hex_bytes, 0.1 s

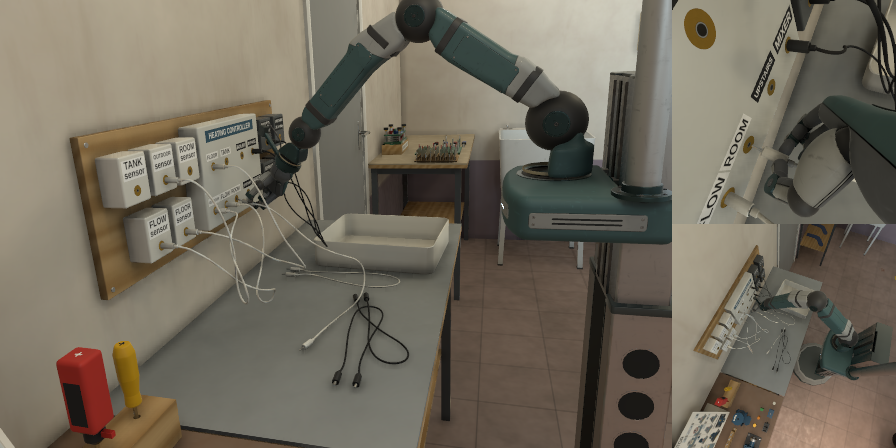R -235 322 1286, -76 56 -33, 11 61 78, 1, tips 18 34 106, 19 56 108, 6 44 65. Base. Camera 566, -2 28 96, 100 5 0

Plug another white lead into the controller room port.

8187FF80E800800800FFF800800800800800800800800800800800800
